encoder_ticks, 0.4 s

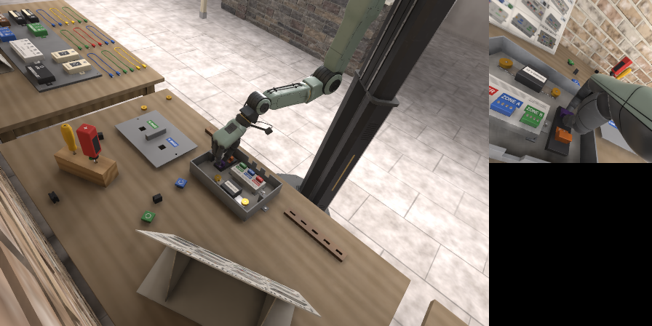R joints -31 1 89 6 -45 -9, 516 303 47, 11 7 -99, 78 61 13, 0, tips 19 44 148, 21 70 150, 8 54 76, -13 51 67. Torso joints 831. Base. Camera 581 1076 835, -14 -69 -71, -99 2 17
1696,2054,3061,2119,1531,1941,0,19,44,148,21,70,150,8,54,76,-13,51,67,831,0,0,2048

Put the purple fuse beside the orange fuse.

1696,2055,3056,2119,1535,1940,9,20,35,148,21,77,149,8,54,78,-13,49,72,830,0,0,2048
